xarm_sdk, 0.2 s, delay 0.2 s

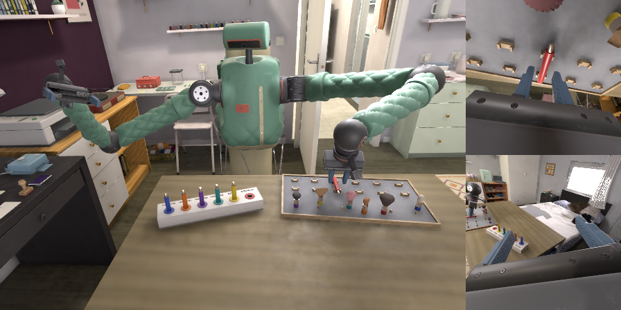R 665 -548 351, 74 67 -7, 64 -67 37, 110. L 690 255 46, -35 6 -93, -17 -99 0, 33. Base. Camera 1467 -62 555, -89 -3 -46, -1 100 -5
right.set_servo_cartesian([665.3, -548.4, 351.0, 100.8, -67.9, 122.1])
right.set_gripper_position(850)
left.set_servo_cartesian([689.9, 254.6, 46.1, -180.0, 21.0, -9.5])
left.set_gripper_position(258)
base.move(0.0, 0.0, 0.0)

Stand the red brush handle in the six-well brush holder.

right.set_servo_cartesian([665.5, -548.3, 351.0, 100.7, -68.0, 122.2])
left.set_servo_cartesian([689.9, 253.6, 27.8, -180.0, 21.0, -9.5])
base.move(0.1, 0.0, 0.0)
